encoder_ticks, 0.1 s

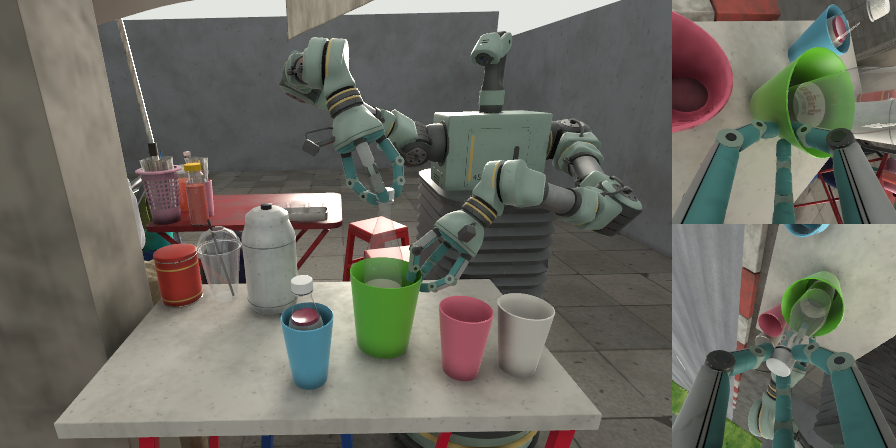R joints -31 124 36 90 -68 80 -2, 513 -360 296, 27 37 -89, -96 14 -23, 24, tips 0 -21 146, 15 9 146, -19 10 147. L joints 72 -10 -67 75 -137 79 -23, 503 -290 127, 15 -66 -74, 15 -72 68, 12, tips 0 14 146, 13 -7 145, -12 -7 145. Torso joints 234. Camera 1145 -437 459, -95 -1 -32, 0 100 -2
1697,3458,2456,3069,1277,2962,2029,24,0,-21,146,15,9,146,-19,10,147,2872,1929,1286,2903,484,2945,1788,12,0,14,146,13,-7,145,-12,-7,145,234

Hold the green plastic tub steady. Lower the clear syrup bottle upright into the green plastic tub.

1692,3452,2453,3080,1276,2948,2036,9,0,-13,143,5,3,141,-8,2,142,2871,1929,1286,2904,484,2945,1788,11,0,13,145,12,-7,145,-11,-7,145,234
